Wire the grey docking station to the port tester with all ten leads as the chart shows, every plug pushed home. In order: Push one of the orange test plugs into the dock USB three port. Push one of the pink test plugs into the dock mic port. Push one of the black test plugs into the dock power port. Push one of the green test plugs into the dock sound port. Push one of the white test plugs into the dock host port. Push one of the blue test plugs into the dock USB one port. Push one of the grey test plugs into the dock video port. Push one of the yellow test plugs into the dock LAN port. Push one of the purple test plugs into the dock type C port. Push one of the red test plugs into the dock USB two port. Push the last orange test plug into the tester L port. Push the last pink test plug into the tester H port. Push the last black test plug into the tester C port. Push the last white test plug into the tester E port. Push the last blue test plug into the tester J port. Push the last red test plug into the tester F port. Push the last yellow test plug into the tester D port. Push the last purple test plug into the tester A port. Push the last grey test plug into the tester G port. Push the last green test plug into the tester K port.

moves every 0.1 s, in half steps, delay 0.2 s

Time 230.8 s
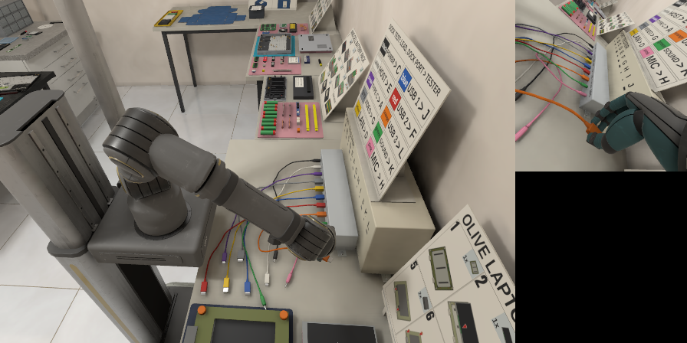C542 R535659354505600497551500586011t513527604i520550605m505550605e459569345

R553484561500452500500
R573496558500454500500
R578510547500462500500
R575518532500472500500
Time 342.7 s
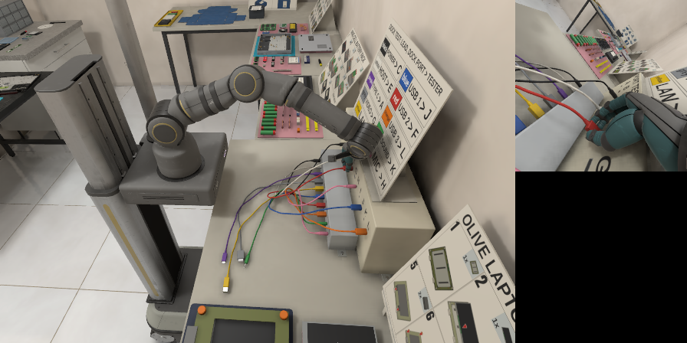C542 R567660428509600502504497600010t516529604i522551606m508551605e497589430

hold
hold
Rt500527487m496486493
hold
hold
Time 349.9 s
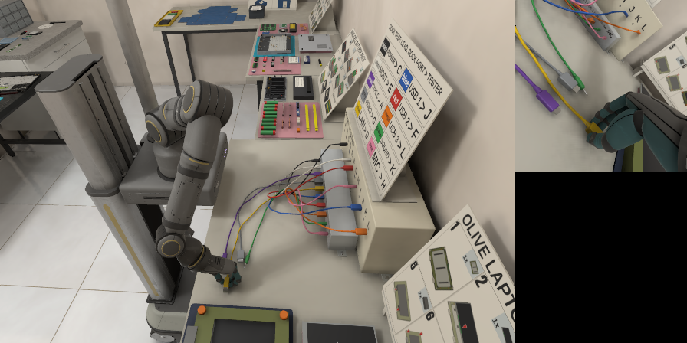C542 R476691354500600495600500494009t513527604i520549606m505549605e476582394

hold
hold
R498476501500494500500e501488513
R501448502500488500500
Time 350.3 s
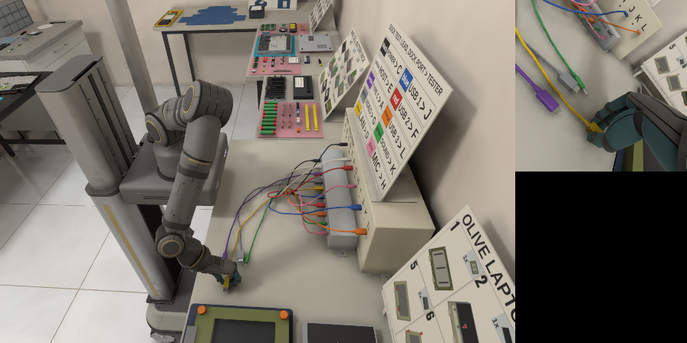C542 R476691354500600495600500494009t513528604i520549606m505549605e476582394

R506424506500482500500
R514418515500480500500
R527430528501474502500
R544442543501466502500
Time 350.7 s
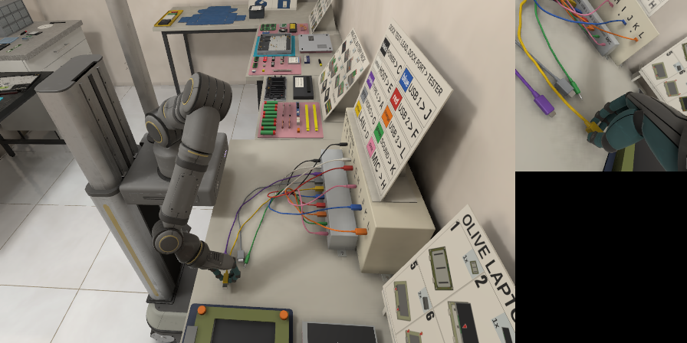C542 R476684354500600495600500500009t513528604i520549606m505549605e475578397

R563454562500458500500
R578456574500456500500
R586458583500454500500e495464567
R588458586500454500500e493468566
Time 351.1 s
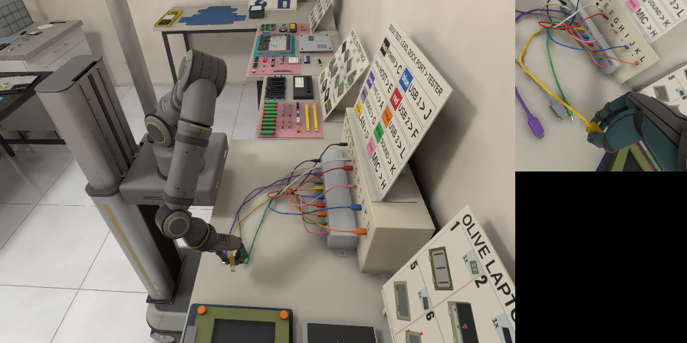C542 R482673360501600495598500518008t513528604i520549606m505549605e473570406

R589458588500452500500
R589458588502452499500
R589458588502452499500
R588460586503454501500
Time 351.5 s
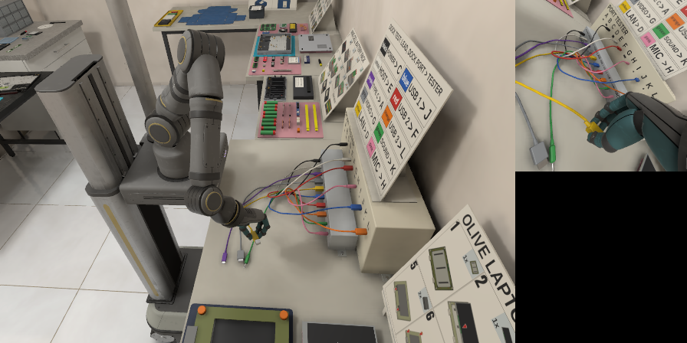C542 R497666375502600495590501544008t513528604i520549606m505549605e472563418

R584464586501454502500
R582468588500454500500
R580472591500456500500
R580476596502458499500e516506532
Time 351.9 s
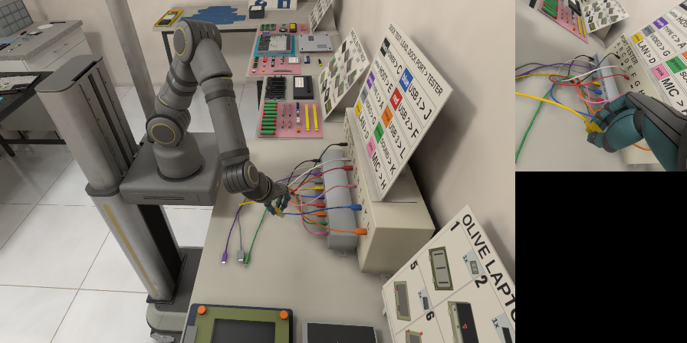C542 R512659390503600496574501567008t513528604i520549606m505549605e470561425

R579482601502460499500
R581488607502462499500
R578494611502462499500
R577498612500464500500
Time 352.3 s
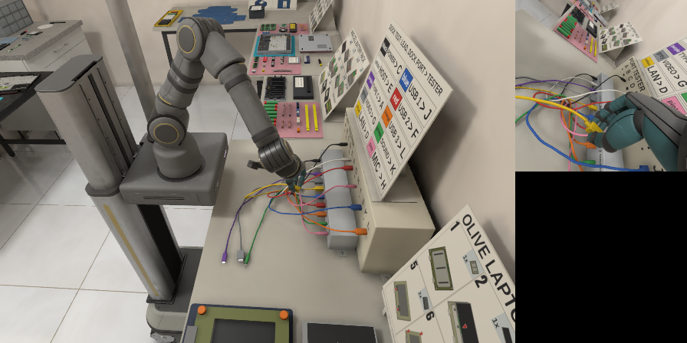C542 R526655406504600497554501584008t513528604i520549606m505549605e472561431

R575500613500464500500i497488496
R573502615500464500500e539532539
R573502615502462499500
R571504611502464499500
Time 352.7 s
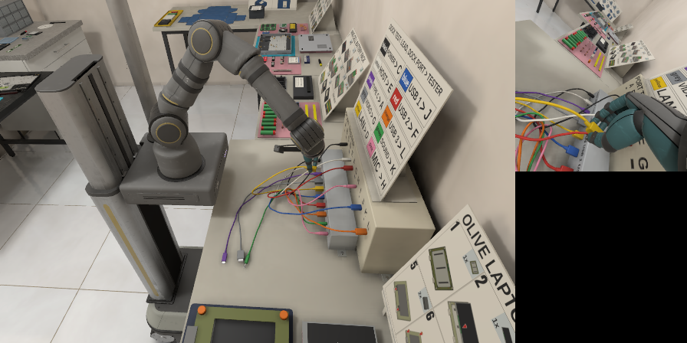C542 R539654426504600498534501594008t513528604i520549606m505549605e477564436

R567508590502470499500
R563516564501478497500
R559524533
R556530514
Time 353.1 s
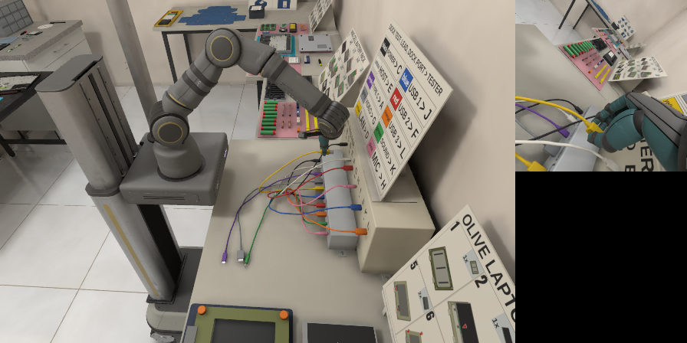C542 R552655445504600499513501599008t512528604i519549606m505549605e484572442

R539522501
hold
hold
R499500498
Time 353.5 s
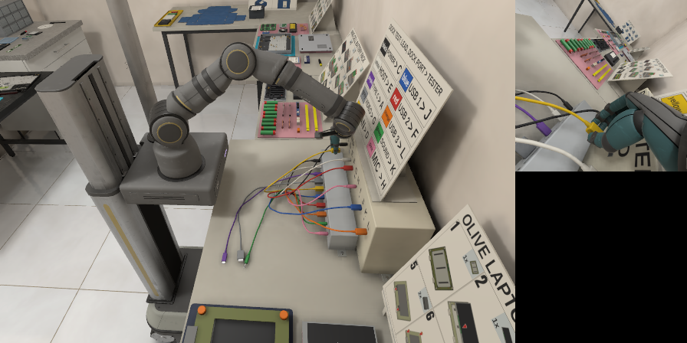C542 R561660449505600499508500600008t512528604i519549606m505549605e492580442

hold
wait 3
R500498496
hold
hold
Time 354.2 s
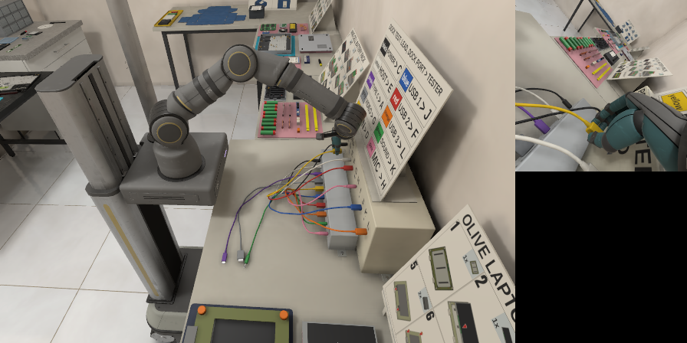C542 R562660449505600499508500600008t512528604i519549606m505549605e492581442

hold
hold
R506502498503494501500
R511504498507488500500
R517504496
